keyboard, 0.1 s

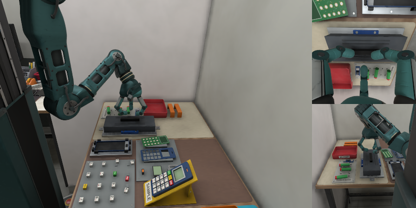R -90 420 700, 0 100 0, -92 0 40, 40, tips 0 -33 140, 23 13 137, -23 13 136. Base. Camera 496, 3 46 89, 100 -5 0

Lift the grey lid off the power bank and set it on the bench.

> a1 f4 x2
